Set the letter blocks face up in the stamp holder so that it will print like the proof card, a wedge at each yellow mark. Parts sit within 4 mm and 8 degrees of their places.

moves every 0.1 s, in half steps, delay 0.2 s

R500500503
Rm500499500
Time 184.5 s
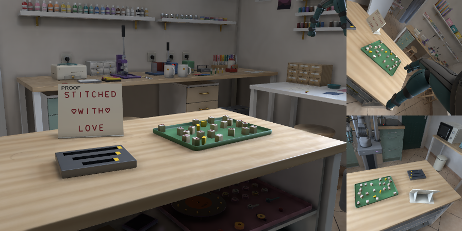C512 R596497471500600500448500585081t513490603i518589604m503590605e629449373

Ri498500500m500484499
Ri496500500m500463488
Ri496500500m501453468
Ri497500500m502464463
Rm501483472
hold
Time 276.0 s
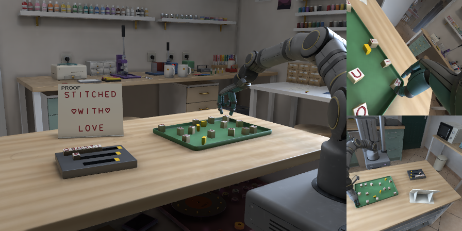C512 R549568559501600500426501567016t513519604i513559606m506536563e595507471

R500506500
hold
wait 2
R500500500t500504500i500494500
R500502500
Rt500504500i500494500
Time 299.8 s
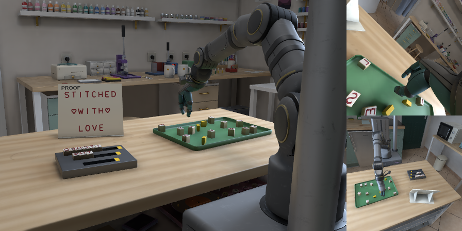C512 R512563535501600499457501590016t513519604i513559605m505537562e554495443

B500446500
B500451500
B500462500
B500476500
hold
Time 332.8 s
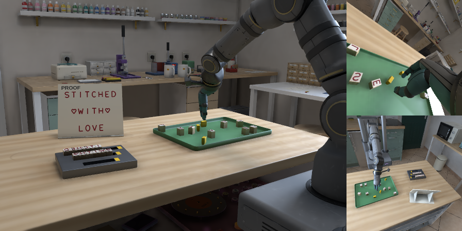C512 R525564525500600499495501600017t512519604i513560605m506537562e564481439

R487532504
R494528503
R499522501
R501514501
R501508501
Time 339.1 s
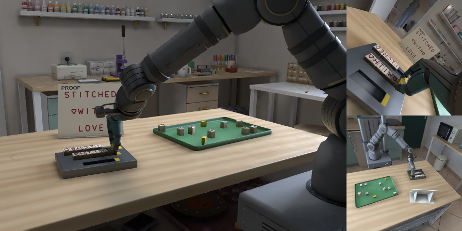C512 R463567455492599511458487590007t513525604i513552605m506537553e547484415

R503502497
R501504501497500497500
R500506503491500494500
R497508506489500492500
R497506506487500490500
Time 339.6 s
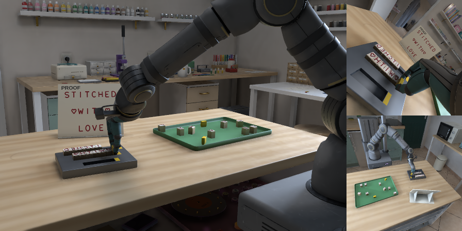C512 R463568455493599510457488590007t513525604i513552606m506537553e547484415

R499504504490500490500
R500500503
hold
hold
hold
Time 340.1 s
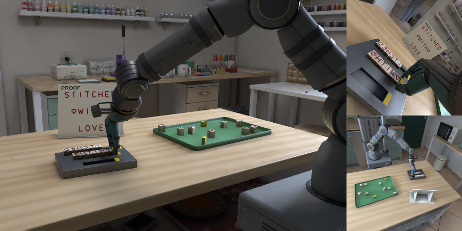C512 R463570455499600503457497590007t513525604i513552606m506537553e545486418

R501500501t501507498i501493498
R501502501t500501500i500499500
Rt500499500i500501500
R501500501t500498500i500501500
R501490501t500498500i500502500
R501476501t500497500i500502500
R504456507500496500500t500495500i500506500m500500502
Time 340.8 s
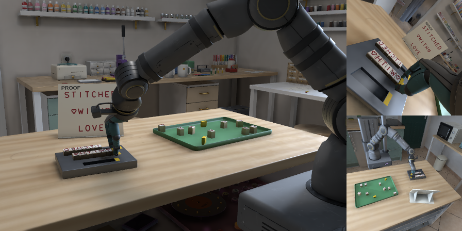C512 R463570455499600503457497590010t512523605i513554606m506537553e545486418

R510442513500490500500t500497500m500499506
R527444530501472496500i500503500m499499507
R546458545503452494500m499500505
R558470560504438493500m500501504
R565476568506430491500m500500502
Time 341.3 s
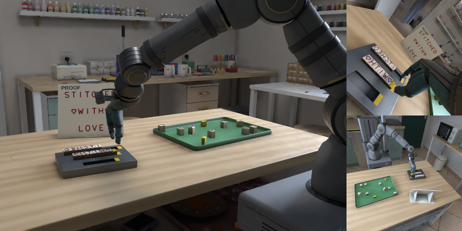C512 R464561457500600503451497587016t512519605i513560606m506536558e550483419

R567480569506426491500m500500502
R568482570507424493500
R568486573508424494500
R568490576511424494500
R567496577510424496500
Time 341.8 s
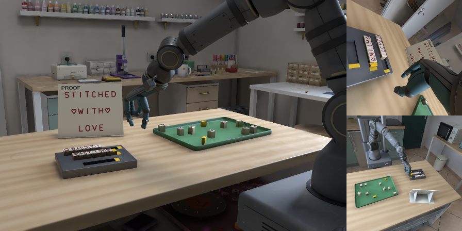C512 R478556470503600507415499553016t512519605i513560606m505536562e565476427

R566500579510424499500
R566502579510422501500
R564504580511422503500e574558599
R564508580511424503500e564570594
R564514580511424503500
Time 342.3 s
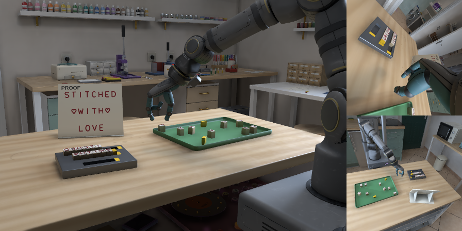C512 R492556486500599516400500499016t512519605i513560606m505536562e580480444

R564518580511424503500
R563520582510424504500
R561522580510426504500
R558524577509428506500
R550522566507438504500
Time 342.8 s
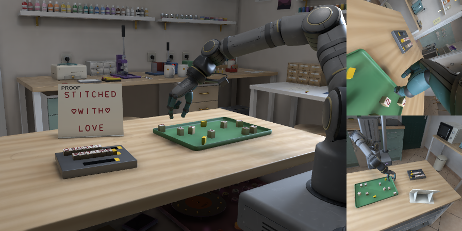C512 R505558504486597520417500444016t512519605i513560606m505536562e590497462

R540518554504450504500
R527512535503466503500
R519508521503478503500
R510504513503488500500
R506502508503492500500
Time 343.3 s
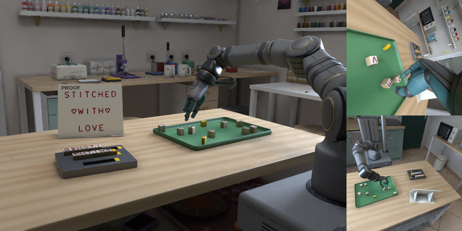C512 R514563517474595515448500414016t512519605i513560606m505536562e584513471

hold
hold
hold
hold
hold
hold
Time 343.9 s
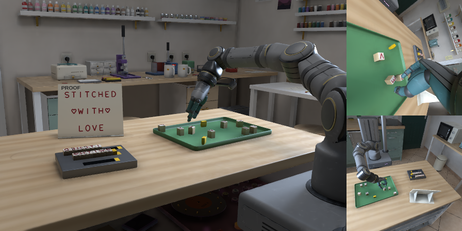C512 R516563519473595515454501411016t512519605i513560606m505536562e581516472

R499498499
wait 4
R501506496
R503514491
R503524491
R501528493
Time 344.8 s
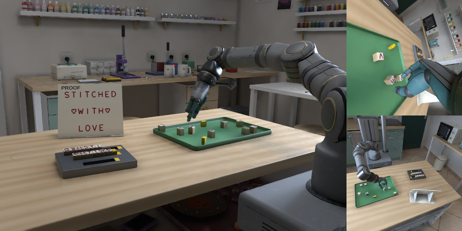C512 R515564519473595515454501411016t512519605i513560606m505536562e582515472

R501530496
R500526497
R501518499
R500510500
hold
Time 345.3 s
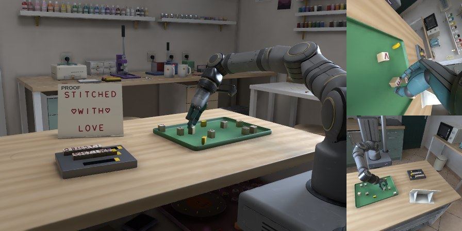C512 R516569517473595515454501411016t512519605i513560606m505536562e584516472

R500502500
hold
hold
hold
R501500501t500503500i500495500
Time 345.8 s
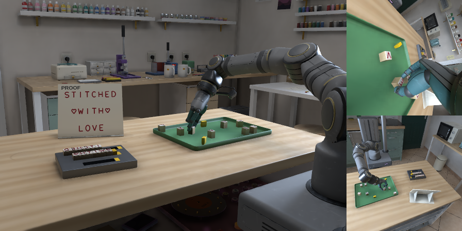C512 R516571517473595515454501411016t512519605i513560606m505536562e584516472

Rt500506500i500493500
Ri500492500
R500500500t500505500i500492500
Rt500501500i500496499
R500498500t501506498i501492497m500500499
R500490500t501512496i502488495m500500497
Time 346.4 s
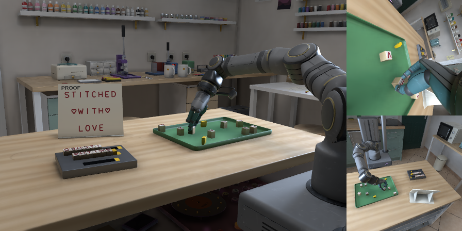C512 R516571517473595515454501411009t512523605i513553606m505536562e584517472

R500476500t502516495i502486495
R499452499500502500500m500500497
R497432494500506500500m500500497
R481424476500520500500
R464428456500536500500m500500497
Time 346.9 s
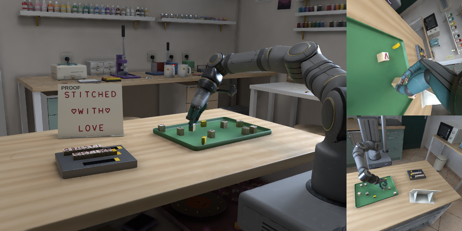C512 R516568517473595515454501411007t512524604i513551605m505536560e584515472

R446446435500552500500
R436464420499562501500
R432480413499568501500m500500498
R430484411499570501500
R429488413499572501500
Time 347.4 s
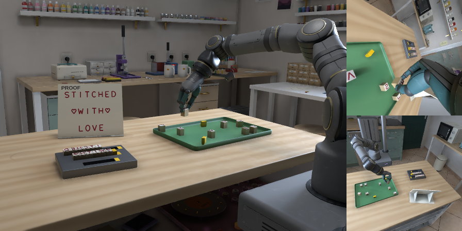C512 R507554508478595522431502427007t512524604i513551605m505537556e589500464

R429492413500570500500m500501498
R429498413500570500500
R429502413500570500500
R432502418500566500500
R435500424500562503500
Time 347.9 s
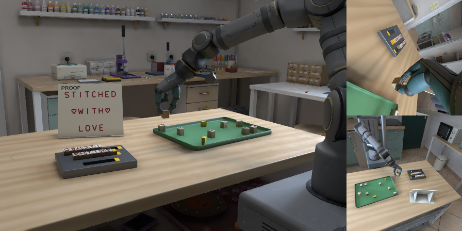C512 R492552489493595530404502472008t512524604i513551605m505538553e584482446

R436502425500560503500
R434504421500562503500
R432508418500564503500
R427510417501568501500e423520461
R426514416503570503500e415534469
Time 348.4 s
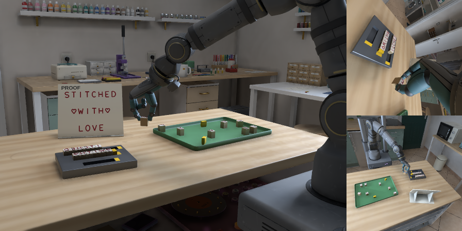C512 R479554472508595529402502519008t512524604i513551605m505538553e567476427

R425518414503570503500
R426520413501570501500
R427522414501568501500
R433522420500564500500
R446520432500552500500
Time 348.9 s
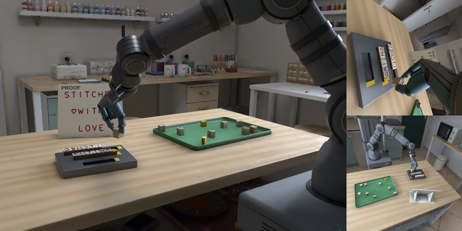C512 R463557453521595523424501565008t512524604i513551605m505538553e548484420

R463514449500540500500
R477508469501526501500
R486504480501516501500
R493502490500508500500
R496502496500504500500
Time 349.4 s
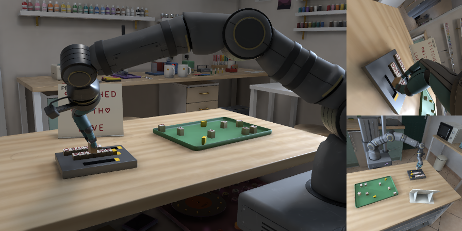C512 R452561439528595514453501588008t512524604i513551605m505538553e531501413

R499500499
hold
hold
hold
hold
